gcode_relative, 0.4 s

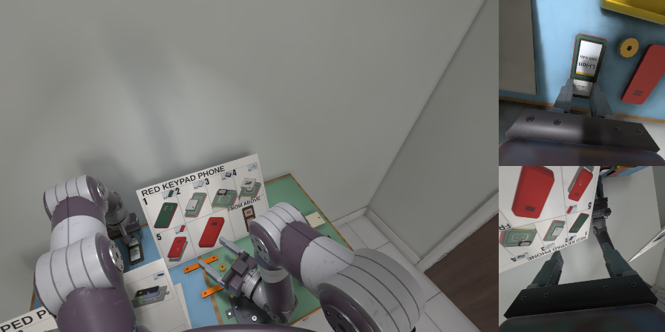R 339 104 186, 59 81 0, -81 59 1, 75. L 466 434 22, 0 0 -100, -44 90 1, 33. Base. Camera 25 3 831, 72 0 -69, 0 -100 0

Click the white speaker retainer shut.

T2 G91 G1 X0.5 Y0.0 Z2.7 A0.0 B0.0 C0.0 S0.0
